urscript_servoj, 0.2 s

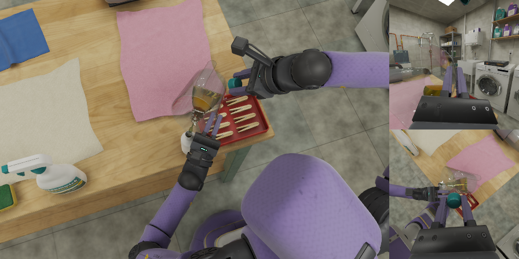R joints 124 41 -102 114 -81 52 -162, 377 -14 355, 41 49 -77, 82 -56 9, 26. L joints 17 35 -54 98 -136 -37 -20, 372 26 200, 68 -60 43, -61 -78 -12, 8. Torso joints 464. Camera 96 175 994, 31 -11 -94, -31 -95 0
servoj([2.1659, 0.7184, -1.7810, 1.9904, -1.4191, 0.9141, -2.8234]) # right
rq_move(156) # right
servoj([0.2903, 0.6145, -0.9428, 1.7166, -2.3822, -0.6497, -0.3407]) # left
rq_move(226) # left
set_torso([0.464])

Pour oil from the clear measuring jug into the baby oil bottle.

rq_move(254) # right
servoj([0.2763, 0.6247, -0.9057, 1.7741, -2.3304, -0.5114, -0.3919]) # left
rq_move(255) # left
